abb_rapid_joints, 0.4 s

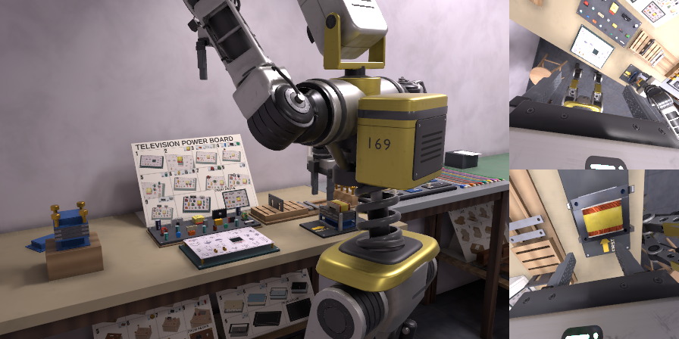R joints 95 75 -117 123 -101 71 -23, 337 -314 111, 0 0 -100, -95 31 -1, 70. L joints 142 2 -120 60 -34 98 -132, 441 10 492, 0 0 -100, 0 -100 0, 110. Torso joints 464. Base. Camera -435 782 489, 68 -70 -22, -72 -70 -2
T_ROB_R: MoveAbsJ [95.2,75.1,-116.9,122.8,-101.4,71.0,-22.6], vmax, fine, tool0;
T_ROB_R: g_MoveTo 69.7;
T_ROB_L: MoveAbsJ [141.5,1.5,-120.0,60.0,-33.6,97.9,-132.0], vmax, fine, tool0;
T_ROB_L: g_MoveTo 110.0;
Set_torso [463.7];
Set_base [0.0,0.0,0.0];

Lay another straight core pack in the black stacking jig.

T_ROB_R: MoveAbsJ [92.9,72.3,-114.0,97.4,-92.0,69.0,-46.4], vmax, fine, tool0;
T_ROB_R: g_MoveTo 109.7;
T_ROB_L: MoveAbsJ [141.5,1.5,-120.1,59.9,-33.7,97.9,-132.1], vmax, fine, tool0;
Set_base [-0.1,0.0,0.0];
